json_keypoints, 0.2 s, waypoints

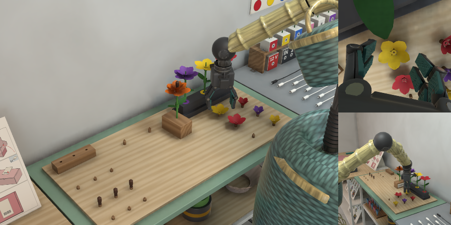R 664 -349 73, -1 0 -100, -64 -77 1, 79. Base. Camera -335 905 1126, 59 -58 -57, -70 -72 0
{"arm": {"points": [664.6, -348.4, 192.7, 695.3, -310.6, 72.4, 632.6, -386.7, 72.9]}, "base": [0.0, 0.0, 0.000]}

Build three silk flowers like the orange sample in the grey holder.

{"arm": {"points": [664.9, -348.8, 183.5, 695.4, -311.1, 63.2, 632.7, -387.3, 63.9]}, "base": [0.1, 0.0, 0.000]}
